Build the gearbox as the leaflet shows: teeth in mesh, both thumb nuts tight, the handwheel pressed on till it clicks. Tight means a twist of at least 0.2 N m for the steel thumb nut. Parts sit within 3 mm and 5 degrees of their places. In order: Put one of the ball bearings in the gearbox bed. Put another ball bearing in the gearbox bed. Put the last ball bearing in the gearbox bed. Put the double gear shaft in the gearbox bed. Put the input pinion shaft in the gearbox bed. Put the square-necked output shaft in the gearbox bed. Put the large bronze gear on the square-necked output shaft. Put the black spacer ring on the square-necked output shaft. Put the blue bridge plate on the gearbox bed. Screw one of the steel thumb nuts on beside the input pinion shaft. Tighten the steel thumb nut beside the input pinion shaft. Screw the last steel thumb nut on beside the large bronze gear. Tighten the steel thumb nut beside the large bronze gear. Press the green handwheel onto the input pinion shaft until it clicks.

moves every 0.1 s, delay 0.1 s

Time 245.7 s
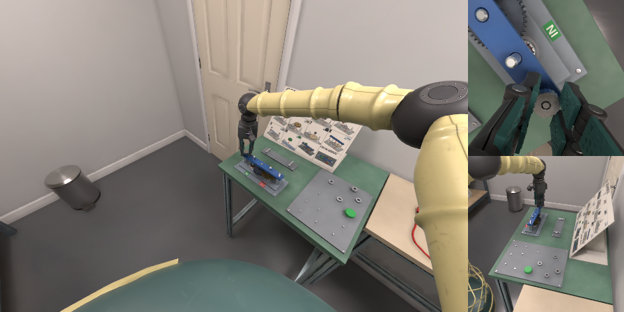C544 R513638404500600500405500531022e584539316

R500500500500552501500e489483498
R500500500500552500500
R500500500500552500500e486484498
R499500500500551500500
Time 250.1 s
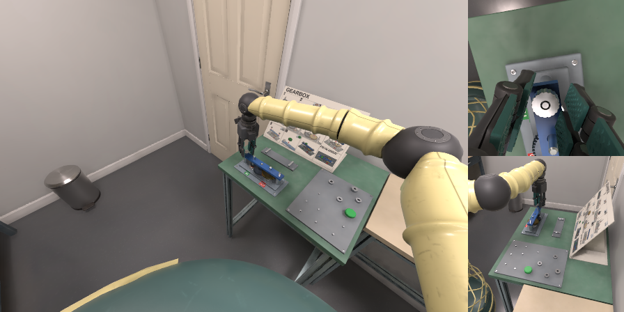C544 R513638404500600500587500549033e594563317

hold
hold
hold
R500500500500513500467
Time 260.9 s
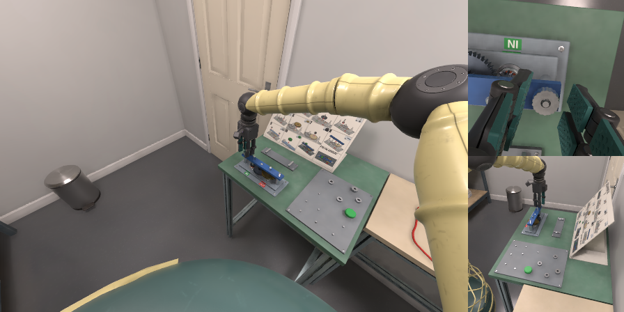C544 R513636404500600500445500584038e580532314

R517469493500496501500
R533476488500492501500
R546485485500490500500e539489479
R550493483500488500500e543495478
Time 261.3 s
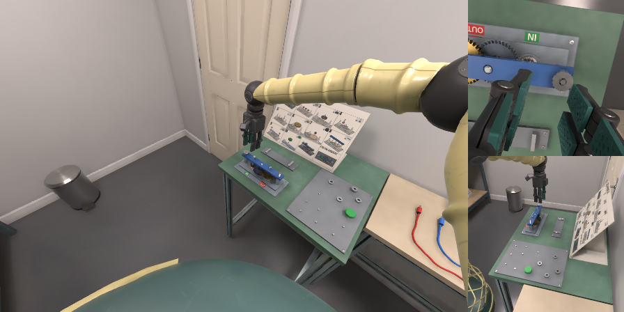C544 R523625400500600501439499579038e593526307

R551500482500486500500e543499478
R551503482499486500500e541501478
R550505482499486499500e539504478
R550506482500487499500e538505477
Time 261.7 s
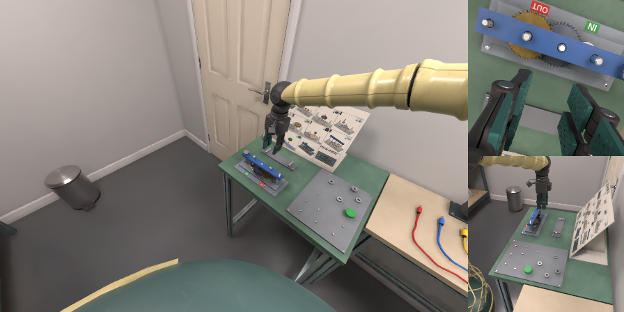C544 R545625392499600500424499565038e611526297

R551507482500487500500e537506476
R551507482499486500500e536507474
R551507483499486499500e534508474
R550507483500487499500e533508473
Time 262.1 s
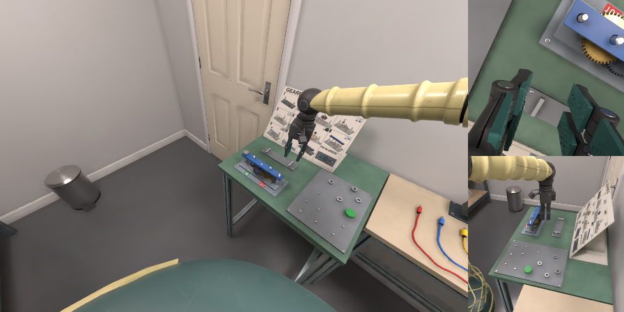C544 R567628384500600500412499548038e627529285

R550507483500487500500e531508473
R549508482500486500500e530509472
R550508482500486499500e528509472
R550508482500487499500e527510471
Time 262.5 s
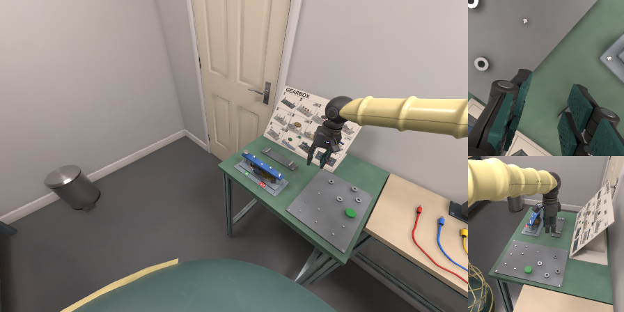C544 R589631377499600501404499529038e640533273

R550509482499487500500e525512472
R550511482499486500500e523512473
R549514483500486499500e522513473
R547517484500487499500e520515475
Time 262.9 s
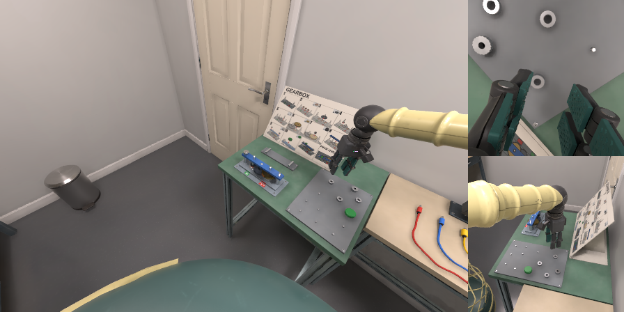C544 R610636369499600500400499508038e651538260

R542522485500489499500e517517480
R534526488500492500500e513516485
R523525492500495500500e509515491
R511519496500497499500e504511498
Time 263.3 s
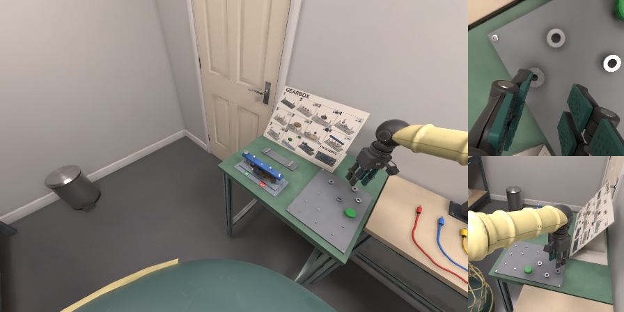C544 R627646363499600500400499493038e657545254

R504512499e501506501
R500507500
hold
R500501500
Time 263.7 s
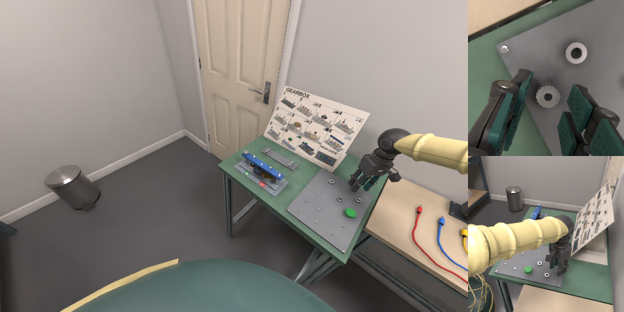C544 R629650362500600500400500491038e657547254

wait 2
R499500500
hold
R499501500
R498505500
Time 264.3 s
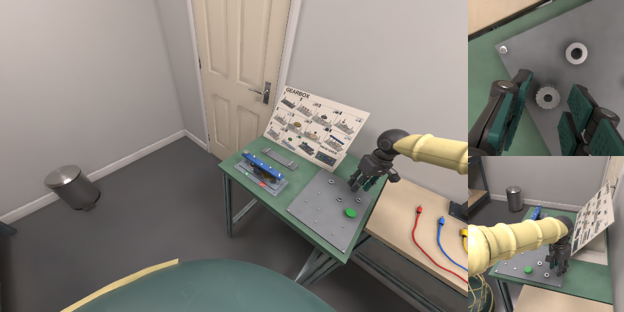C544 R629651362500600500400500491038e657547254

R498510500
R498511500
R499508501
R499504501
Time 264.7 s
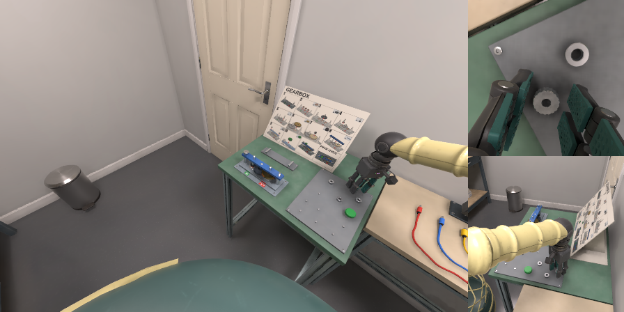C544 R628655362500600500400500491038e657549255

hold
hold
hold
R500500500500500500462
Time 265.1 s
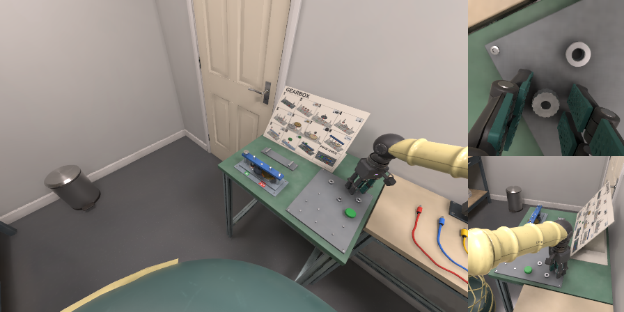C544 R628655362500600500400500491038e657549255

hold
hold
hold
R499496500
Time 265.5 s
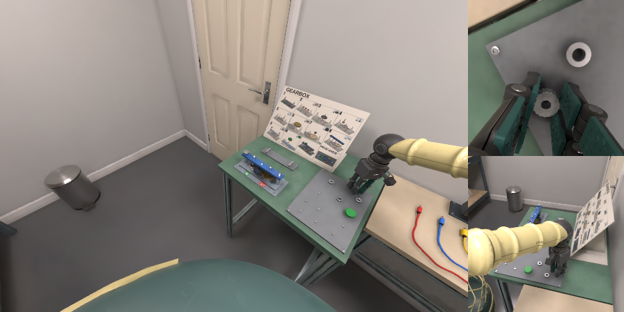C544 R628655362500600500400500491022e657549255

R499489500500499500500e501498497
R494480500500496500500e500493497
R485473501500491500500e498488498
R478471502500487500500
